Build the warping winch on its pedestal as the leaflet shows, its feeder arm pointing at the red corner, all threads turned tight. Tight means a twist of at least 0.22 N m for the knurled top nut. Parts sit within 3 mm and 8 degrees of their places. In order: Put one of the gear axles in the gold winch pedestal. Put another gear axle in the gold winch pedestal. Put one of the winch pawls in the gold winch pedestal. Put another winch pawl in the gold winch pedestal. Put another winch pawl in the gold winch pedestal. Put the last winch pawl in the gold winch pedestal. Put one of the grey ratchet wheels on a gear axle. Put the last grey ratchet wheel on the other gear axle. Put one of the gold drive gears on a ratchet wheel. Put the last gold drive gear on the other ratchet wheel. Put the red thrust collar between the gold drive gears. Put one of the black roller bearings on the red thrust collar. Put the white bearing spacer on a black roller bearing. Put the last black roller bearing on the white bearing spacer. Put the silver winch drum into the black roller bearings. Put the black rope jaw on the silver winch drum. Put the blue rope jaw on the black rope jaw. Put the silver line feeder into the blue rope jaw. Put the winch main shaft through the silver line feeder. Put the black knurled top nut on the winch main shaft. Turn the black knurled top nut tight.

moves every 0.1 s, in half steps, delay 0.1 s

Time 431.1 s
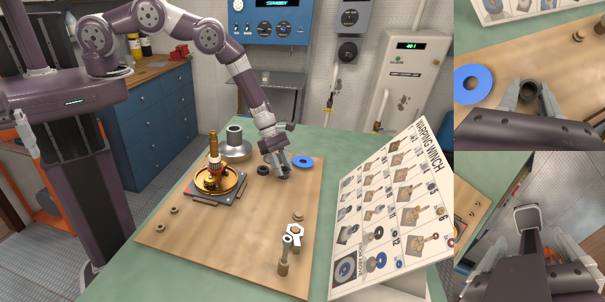C532 R390569350500600500414500449094e356456375 L543634419533582454419500441037e485528446

L497496500500500500490
hold
hold
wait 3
L494474500
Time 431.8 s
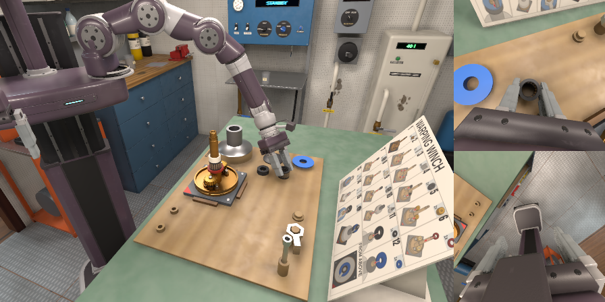C532 R390569350500600500414500449094e356456375 L543634419533582454419500441037e485528446

L490448499
L473424494
L451414488500500500500
L439408484
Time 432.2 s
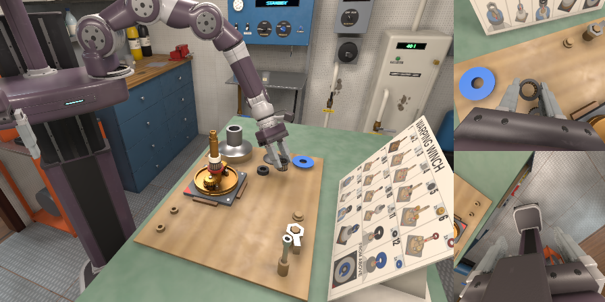C532 R390569350500600500414500449094e356456375 L540623418534582454420500441037e483518445

L434406483
L434408483499498501500
L436408484
L434408483
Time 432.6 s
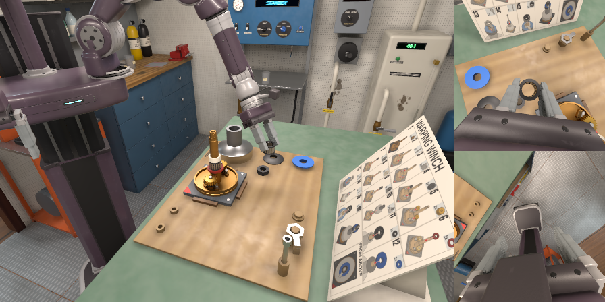C532 R389569350500600500414500449094e356456375 L527604415535582455421501439037e475497443

L433406484500500503500
L427410484
L423418483499500501500
L410438485
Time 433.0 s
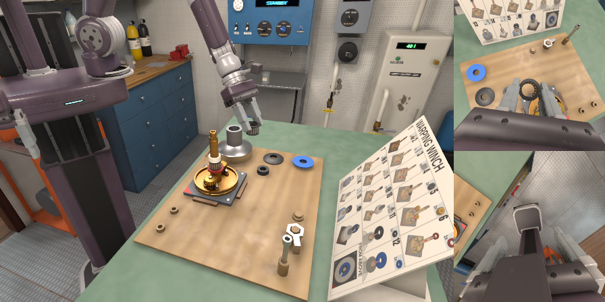C532 R389569350500600500414500449094e356456375 L513585412535582456421501439037e461478441

L399458488499500501500
L394480491500500503500
L399498494e446480496
L430516495e480496495
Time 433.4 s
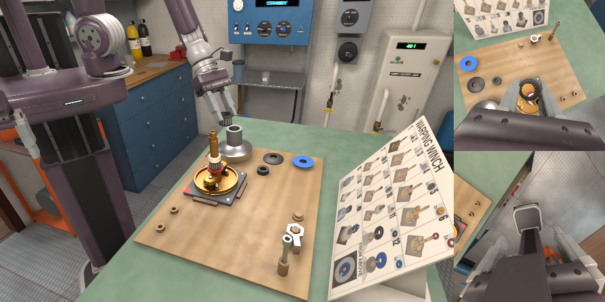C532 R389569350500600500414500449094e356456375 L493578410535582456421500438037e444468440

L465526497500500500500e508510494
L486520501e514512497
L496506502e506504500
Le500502500
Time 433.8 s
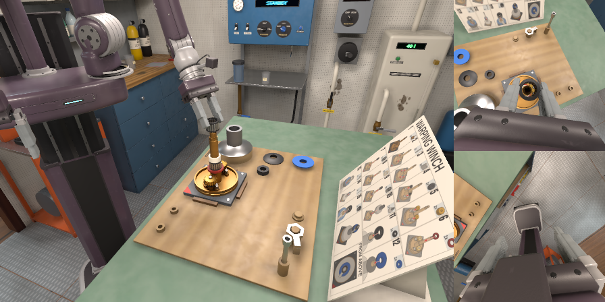C532 R390569350500600500414500449094e356456375 L486582410535583456421500438037e443468439

hold
L494498500
L497506500
L499516501
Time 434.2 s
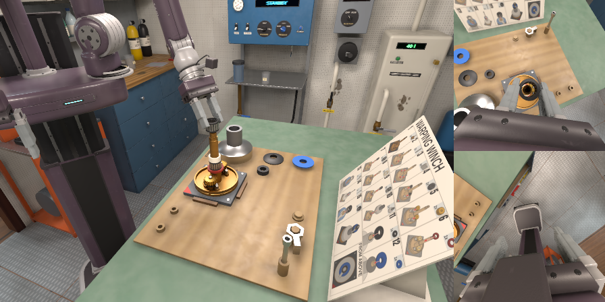C532 R389569350500600500414500449094e356456375 L486582410535583456421500438037e443469439

L499520501
L499520501500498500500
L499516501
L496514502
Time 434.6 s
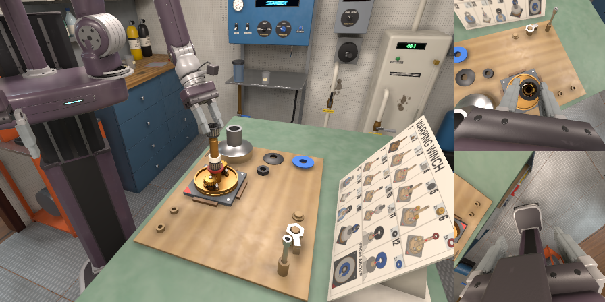C532 R390569350500600500414500449094e356456375 L486587410535583456422500438037e445472439

hold
L497500500
hold
hold
L497518500
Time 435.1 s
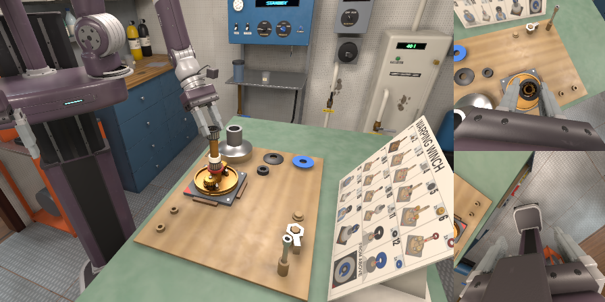C532 R389569350500600500414500449094e356456375 L486589410535583456422500438037e446474439

L497538500
L499550501
L499550501
L496542502
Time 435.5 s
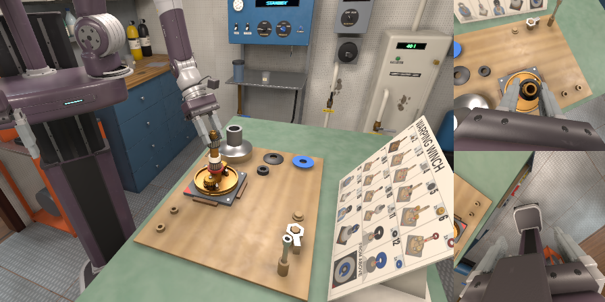C532 R389569350500600500414500449094e356456375 L486597410535583456422499438037e449480438

L496530502
L496520502
L497512500
L497504500
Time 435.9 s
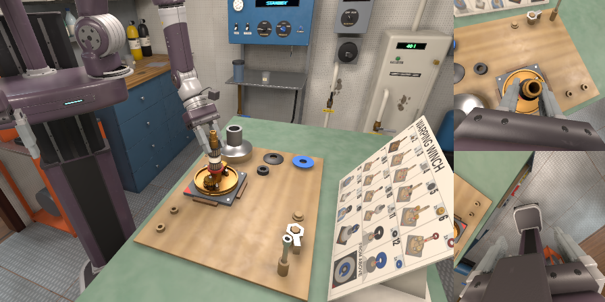C532 R389569350500600500414500449094e356456375 L486603410535583456422500438037e452487438

hold
hold
hold
L497498500500500500510
L499498501500500500509
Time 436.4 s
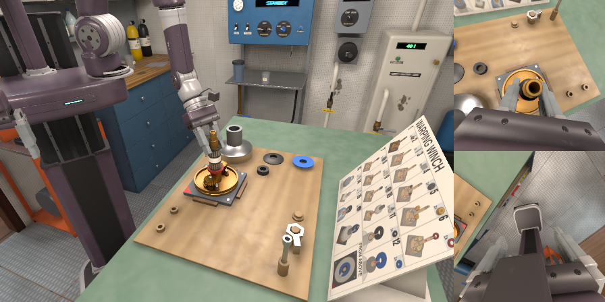C532 R389569350500600500414500449094e356456375 L486604410535583456422500438037e452487438

hold
hold
L493488505
L484472515
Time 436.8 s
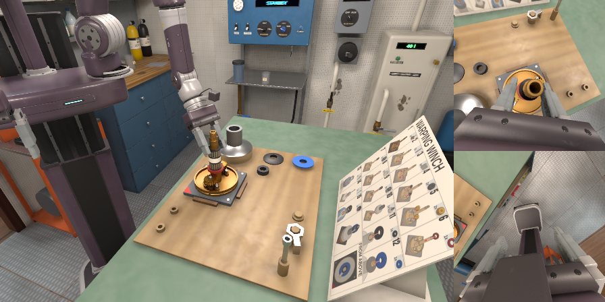C532 R389569350500600500414500449094e356456375 L486604410535583456422500438046e453487438

L481458529500500500526
L486454542
L499468557500502500500
L520490576
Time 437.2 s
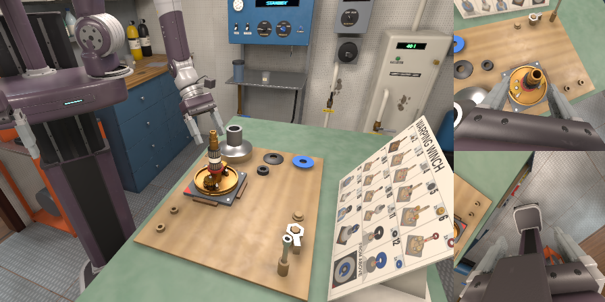C532 R389569350500600500414500449094e356456375 L483596416535583456422500438072e449480442

L537506589500502500500
L544514593500502500500
L546514592500504500500
L544514593
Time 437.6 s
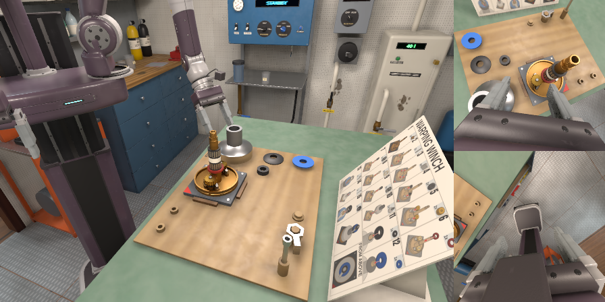C532 R390569350500600500414500449094e356456375 L491597434534582454420499440072e454481455

L542514590
L540514586503502500500
L531516567
L518524539
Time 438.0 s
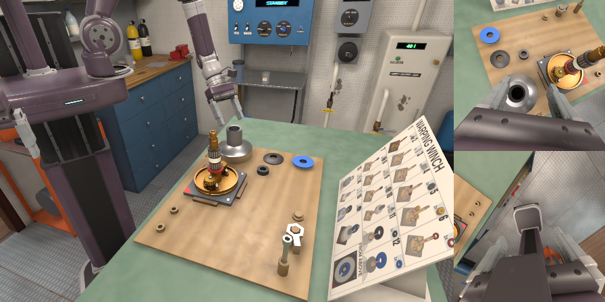C532 R389569350500600500414500449094e356456375 L501600452533582453419499441072e460486468

L508522515
L500512506
hold
L497498500
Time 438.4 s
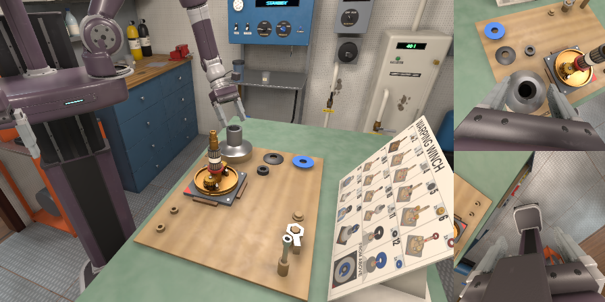C532 R389569350500600500414500449094e356456375 L502604455533582454419499441072e462490472

hold
L499506499
L500522500
L499532501
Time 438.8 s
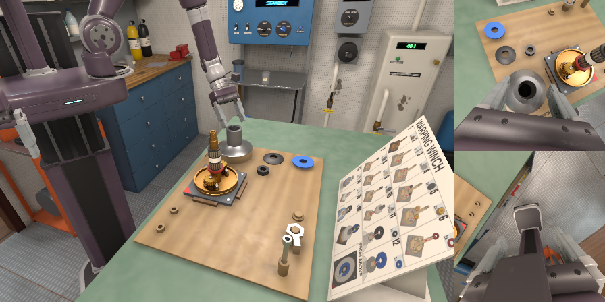C532 R389569350500600500414500449094e356456375 L502605455533582454419500441072e462491472

L499532501
L497526500
L497520500
L497512500
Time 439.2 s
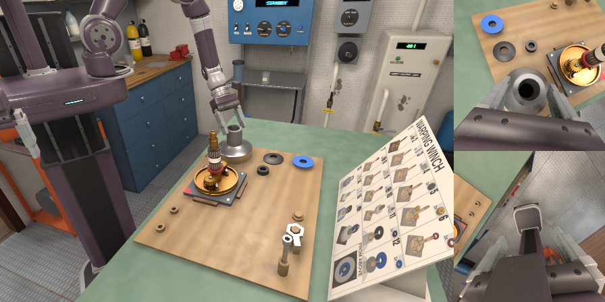C532 R390569350500600500414500449094e356456375 L502612455533582454419499441072e464497473

L497506500
hold
hold
L497498500500500500460
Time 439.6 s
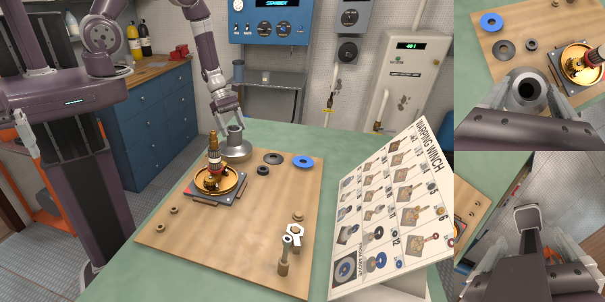C532 R389569350500600500414500449094e356456375 L502613455533582454419500441072e465499474

L497498500500500500460
L499498499500500500460
L499498499500500500490
L499498499500500500490
L499498499500500500490
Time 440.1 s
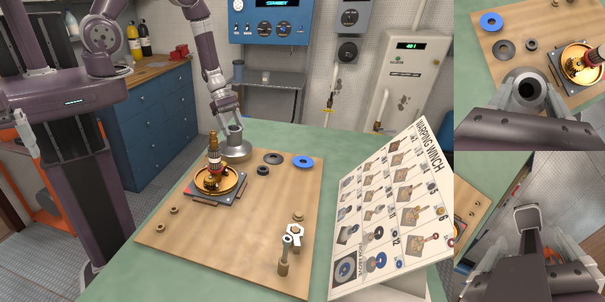C532 R389569350500600500414500449094e356456375 L502613456533582454419499441058e465499474

hold
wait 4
L499474499
L497448494
L494422483
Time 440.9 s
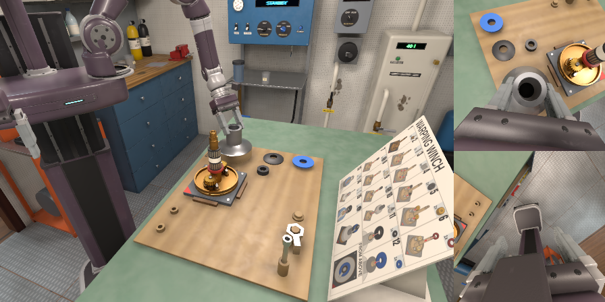C532 R390569350500600500414500449094e356456375 L502611455532583454419499441058e465497473

L486404468
L483394457497498497500
L481392453
L484396452
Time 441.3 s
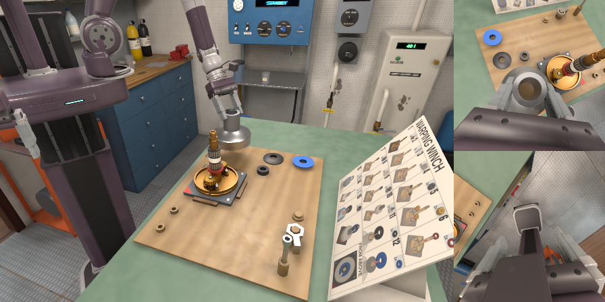C532 R389569350500600500414500449094e356456375 L500592449533583455420499440058e458481467

L486396454499500499500
L484396452
L483398451498498496500
L477406440
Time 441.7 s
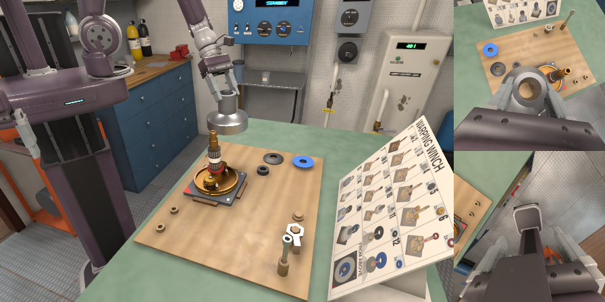C532 R390569350500600500414500449094e356456375 L497572439533583455421499439058e446464457

L472420427499500499500
L467446412499500499500
L467472406e462482462
L469498416497500500500e489494471
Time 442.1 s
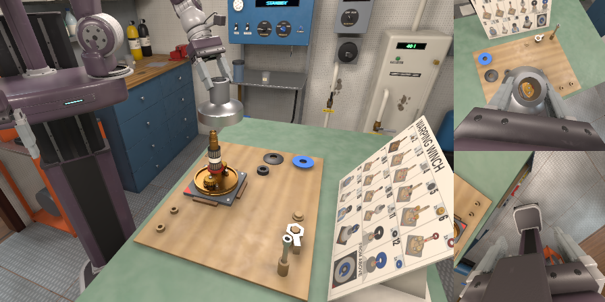C532 R389569350500600500414500449094e356456375 L491559423535583456422501438058e432454447

L474518434e510506477
L481534455e523516481
Re499502501 L486542474e529526486
Re501500499 L488546489e534532490
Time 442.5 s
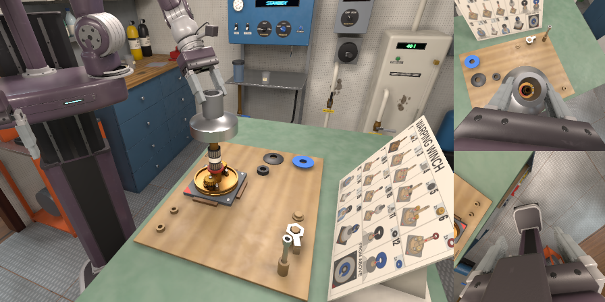C532 R390569350500600500414500449094e356455375 L487565411535583456422500438058e433455441

Re503500497 L491548497e534536493
Re503500497 L494548500e532540495
Re503500497 L496548502e531540496
L496544502
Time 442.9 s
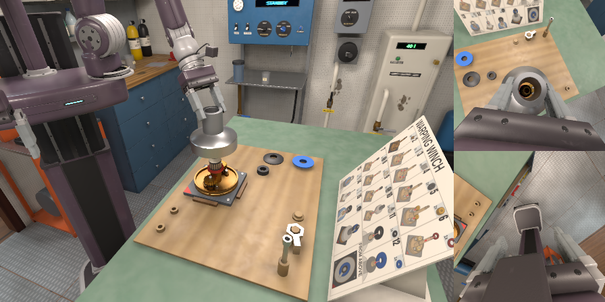C532 R390569350500600500414500449094e356455375 L487577410535583456421500438058e440463440

L494536500
L493518502
hold
hold
